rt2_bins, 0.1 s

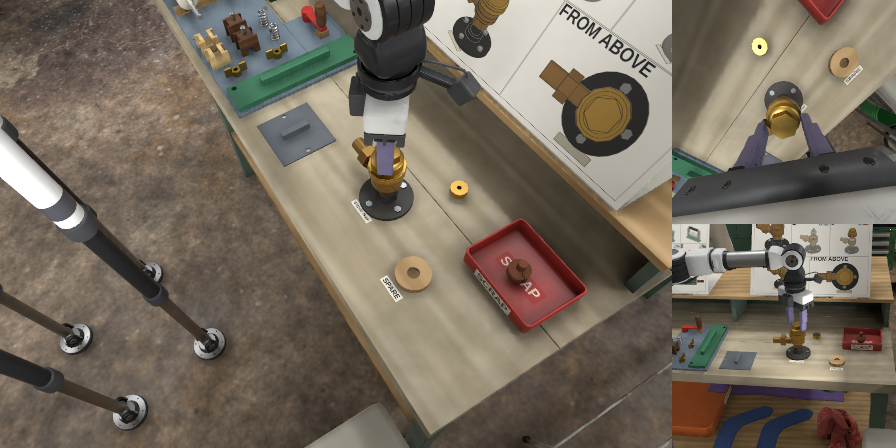R 480 -547 116, 0 0 -100, -81 -59 0, 46. Camera 165 -810 623, 32 40 -86, 70 -71 -7

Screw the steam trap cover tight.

0 128 128 128 128 128 169 148
